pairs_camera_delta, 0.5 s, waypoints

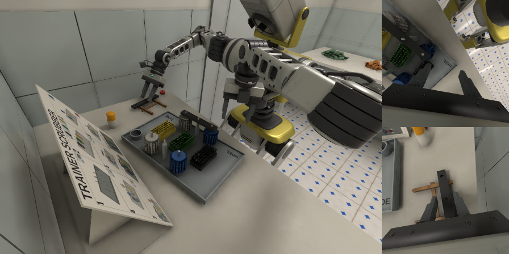R -219 -146 932, -41 91 11, -79 -41 45, 38. L 150 -35 631, -7 78 62, 98 16 -9, 68. Base. Camera 511, 7 -79 -61

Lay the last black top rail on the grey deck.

R: position x=-3 y=+11 z=+9 rotation rx=+0.0 ry=-0.1 rz=-0.1 grip=-38 | L: position x=+1 y=+1 z=+0 rotation rx=+0.0 ry=+0.1 rz=+0.0 | base forward=-1 left=+0 turn_left=+0.0
